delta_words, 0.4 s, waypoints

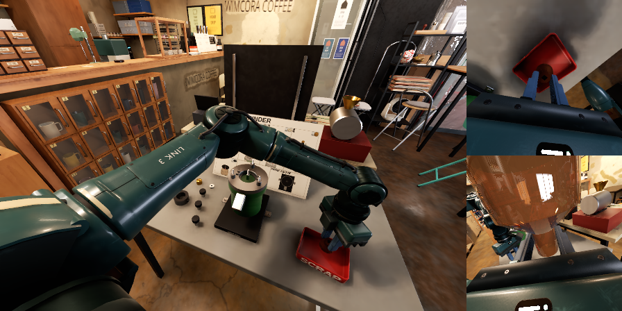R 515 255 226, -60 -1 80, 80 0 60, 42. L 262 449 240, 0 100 -1, 9 -1 -100, 24. Base. Head 29 35. Camera 530, 0 57 82, 100 0 0

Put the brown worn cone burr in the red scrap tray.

R up 1 tipaway 0 close 10 L down 5 tipaway 0 close 9 E500500
